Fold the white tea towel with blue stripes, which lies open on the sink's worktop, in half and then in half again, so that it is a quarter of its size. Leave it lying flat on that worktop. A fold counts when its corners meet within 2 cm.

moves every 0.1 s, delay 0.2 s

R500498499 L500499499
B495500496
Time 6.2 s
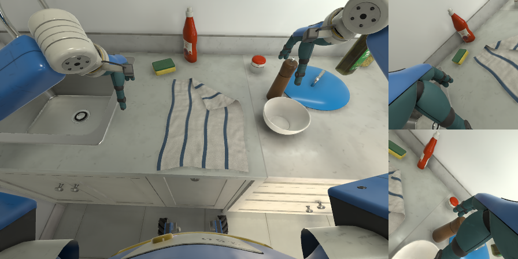C556 R567576356500600500497500600096t515488623i521606624m504606625e620570281 L450586344500600500503500400096t515512623i521394624m504394625e380568286

B482499487
B467498477
B461497472
B465498475
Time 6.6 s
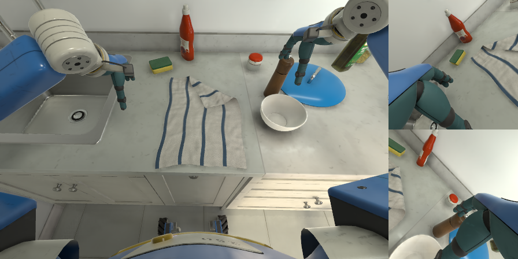C556 R568577355500600499497501600096t515488623i521606624m504606625e620570282 L451587343500600499503499400096t515512623i521394624m504394625e380567284

L501497497 B479499485
R498502505
hold
hold
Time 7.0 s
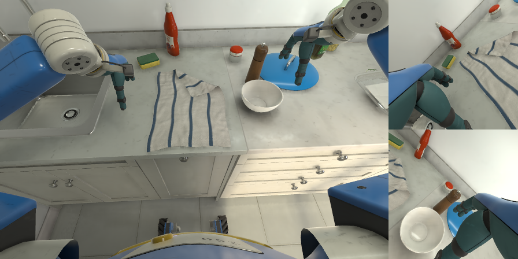C555 R567575357500600501497499600096t515488623i521606624m504606625e619571285 L450585344499600501503501400096t515512623i521394624m504394625e378568289

hold
hold
hold
hold
